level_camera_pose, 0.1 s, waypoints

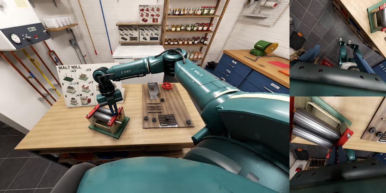R -160 418 320, 10 97 -23, 90 1 44, 7. L -372 190 2, 0 100 0, 85 0 53, 110. Base. Head -32 43. Camera 557, 0 68 73, 100 0 0
R460604330510597477590501544007 L407547250500600500585500553110 B500500500 E500500

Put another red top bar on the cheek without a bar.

R460605330511597477590500543000 L407548251500600500585500553110 B499500500 E501500
